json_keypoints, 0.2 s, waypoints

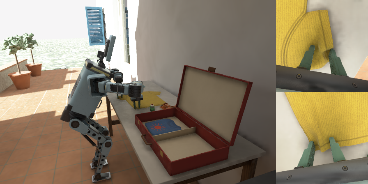R 406 -207 814, 1 0 -100, 100 0 1, 35. L 317 138 814, 0 -1 -100, -100 1 0, 35. Base. Camera -64 -1702 1480, 29 90 -31, 95 -32 -3
{"right": {"points": [404.8, -206.9, 934.3, 378.7, -207.6, 814.0, 433.3, -207.3, 814.6]}, "left": {"points": [316.5, 139.4, 934.4, 289.3, 138.7, 814.4, 344.0, 138.0, 814.4]}, "base": [0.0, 0.0, 0.000]}

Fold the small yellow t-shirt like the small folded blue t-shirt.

{"right": {"points": [408.0, -207.3, 931.3, 383.0, -207.9, 811.0, 435.0, -207.7, 811.5]}, "left": {"points": [319.8, 139.7, 932.4, 294.5, 138.8, 812.3, 346.5, 138.2, 812.6]}}
